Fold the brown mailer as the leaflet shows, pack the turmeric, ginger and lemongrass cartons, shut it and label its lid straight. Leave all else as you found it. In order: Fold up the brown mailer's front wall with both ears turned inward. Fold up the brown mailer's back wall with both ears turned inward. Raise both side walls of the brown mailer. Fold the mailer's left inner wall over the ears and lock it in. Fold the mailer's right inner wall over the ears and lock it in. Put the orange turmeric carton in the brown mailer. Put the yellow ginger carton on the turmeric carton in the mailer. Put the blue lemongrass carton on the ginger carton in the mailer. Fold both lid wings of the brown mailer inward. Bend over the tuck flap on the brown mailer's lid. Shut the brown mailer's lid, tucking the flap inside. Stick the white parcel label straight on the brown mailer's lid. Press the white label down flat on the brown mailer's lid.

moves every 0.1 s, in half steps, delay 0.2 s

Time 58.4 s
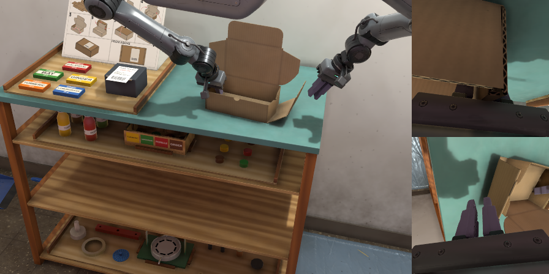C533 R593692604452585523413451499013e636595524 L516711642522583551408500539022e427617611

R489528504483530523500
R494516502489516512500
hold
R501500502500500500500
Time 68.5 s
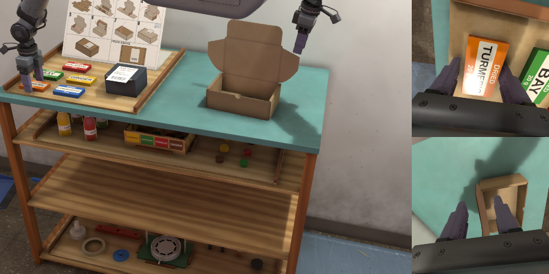C533 R583663631487599505465500407044e625575566 L348713650500600500527500596065e393592609

L500500500500500500497
hold
L500500500500500500497
hold
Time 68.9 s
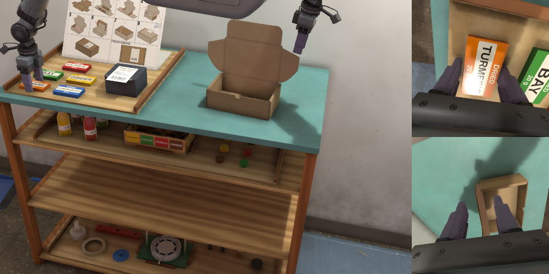C533 R583663631487599505465500406044e625575566 L349713650500600500527500596060e393592609

L500500500500500500497
hold
L500500500500500500497
hold
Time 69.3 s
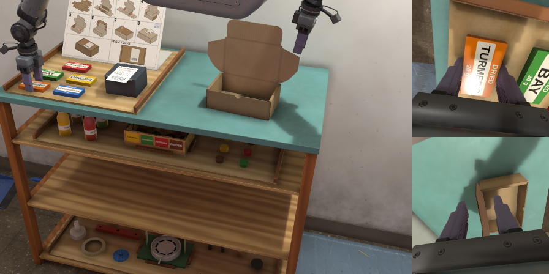C533 R583663631487599505465500407044e626575566 L348713650500600500527500596054e393592609

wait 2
L500468500
L506436498
L533420497497500499500
L578430492492502496500
L609450492492502494500
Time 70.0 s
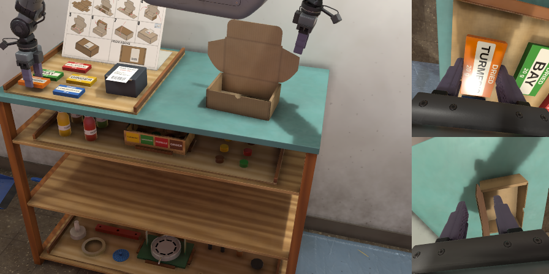C533 R583663631487599505464500407044e626575566 L349706650499600500527500596054e386582608

L622468492490502495500
L629482487490502495500
L631488486490502495500
L629490487492502496500
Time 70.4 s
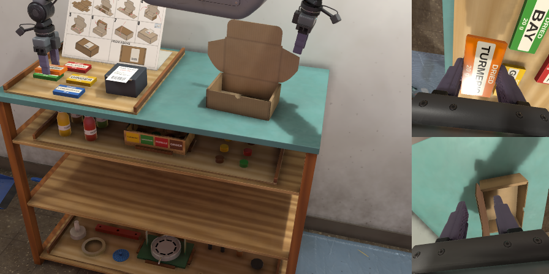C533 R583663631487599505465500407044e626575566 L370694648502600494528505596054e379566605

L629490487494502496500
L628492485
L626492486497502499500
L626494484500504500500
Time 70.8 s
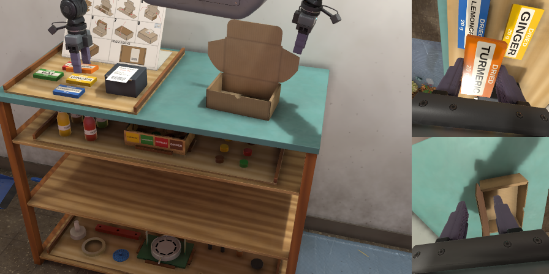C533 R583663631487599505465500407044e626575566 L399692645505599489530509595054e380566606

L627494481504502501500
L626496479505502502500
L625496482507502502500
L626496484507502502500
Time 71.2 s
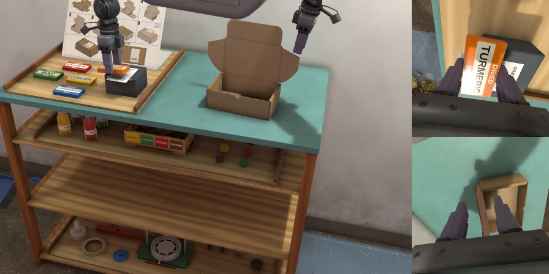C533 R583663631487599505465500407044e625575566 L428690641504599490531509595054e384572610

L624496480507502502500
L627496481507502502500
L627496481505502502500e584548547
L625498482505502502500e597544547
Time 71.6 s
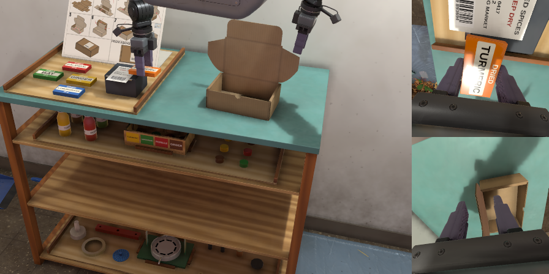C533 R583663631487599505465500407044e625575566 L456689637502600495533504594054e394583617

L625498482505502502500e604546538
L626500479503502501500e612544531
L628500479503502501500e621524536
L627500481e631502541
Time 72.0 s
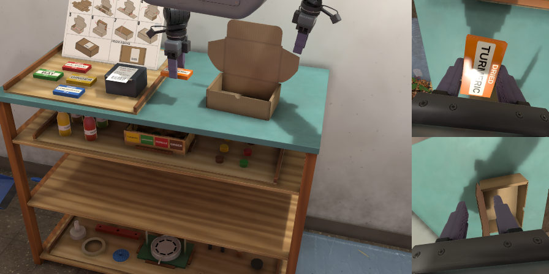C533 R583663631487599505465500406044e625575566 L484688633500600499534501594054e415593627

L625502482e635492534
L625502482500502500500e630494516
L624502480e630490503
L606502482e610492494
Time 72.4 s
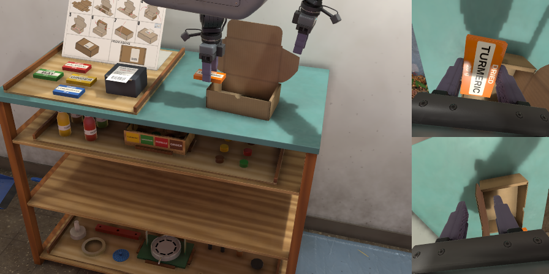C533 R583663631487599505465500407044e626575566 L512689628500600500535500594054e443596635

L583500488e582498486
L544500493
L516500497
hold
